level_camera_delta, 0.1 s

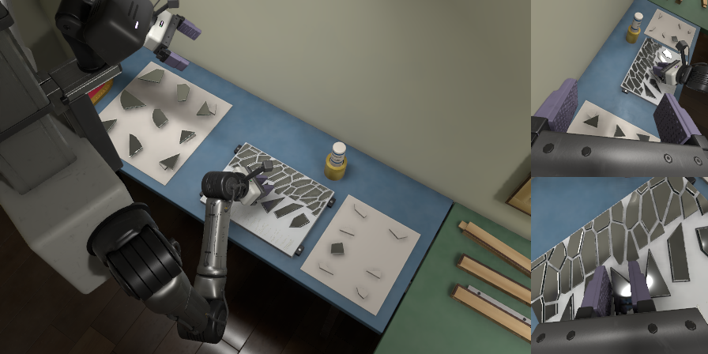R -17 1269 660, 61 70 36, 51 0 -86, 24. L -202 982 897, 80 57 -18, -23 0 -97, 94. Base. Camera 1323, -1 88 48, 100 1 0

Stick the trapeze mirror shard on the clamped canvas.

R500502500500500500495 L500500500 B500500500
